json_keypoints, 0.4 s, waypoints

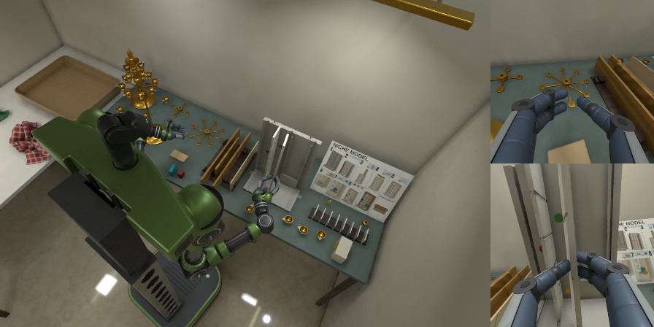R 557 -223 1031, 99 16 1, 16 -99 -1, 3, tips 0 -9 144, 12 11 147, -12 11 146. L 519 337 972, 85 -13 -52, -14 -99 2, 13, tips 0 15 146, 12 -14 146, -12 -14 146. Base. Camera -175 -521 2276, 47 30 -83, 61 -79 6
{"right": {"points": [438.8, -242.8, 1028.9, 555.2, -211.8, 1030.6, 559.0, -234.3, 1030.4], "thumb": [0.0, -8.9, 143.8], "index": [11.5, 11.2, 146.5], "middle": [-11.5, 10.8, 145.9]}, "left": {"points": [418.0, 352.8, 1034.5, 517.2, 320.6, 972.9, 521.8, 352.7, 972.1], "thumb": [0.0, 15.2, 145.7], "index": [11.5, -14.4, 146.3], "middle": [-11.5, -14.4, 146.3]}, "base": [0.0, 0.0, 0.000]}

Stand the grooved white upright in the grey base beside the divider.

{"right": {"points": [461.2, -236.9, 1011.2, 578.9, -211.7, 1014.1, 581.4, -231.5, 1014.0], "thumb": [0.0, 9.4, 133.8], "index": [11.5, -7.7, 138.1], "middle": [-11.5, -6.2, 137.8]}, "left": {"points": [418.1, 353.8, 1033.9, 517.2, 321.3, 972.4, 521.9, 354.0, 971.5], "thumb": [0.0, 15.5, 145.8], "index": [11.5, -14.7, 146.4], "middle": [-11.5, -14.7, 146.4]}, "base": [-0.4, -0.3, 0.000]}
